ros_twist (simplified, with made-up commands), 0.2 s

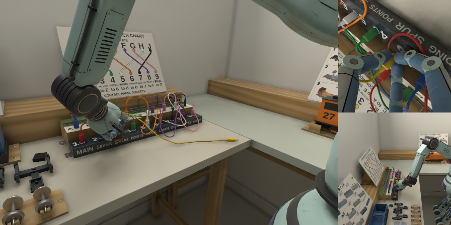R 542 134 59, 56 -53 -64, 37 85 -37, 6, tips 0 -14 146, 7 4 144, -7 9 145. Base. Camera -39 349 326, 76 -56 -33, -58 -81 4

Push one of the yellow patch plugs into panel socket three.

twist: {linear: {x: 0.005, y: -0.003, z: -0.012}, angular: {x: 0.00, y: 0.00, z: 0.00}}
gripper: {position: 0.000}
thumb: {thumb_x: 0.000, thumb_y: 0.000, thumb_z: 0.000}
index: {index_x: 0.000, index_y: 0.000, index_z: 0.000}
middle: {middle_x: 0.000, middle_y: 0.000, middle_z: 0.000}
cmd_vel: {linear: {x: 0.000, y: 0.000}, angular: {z: 0.00}}
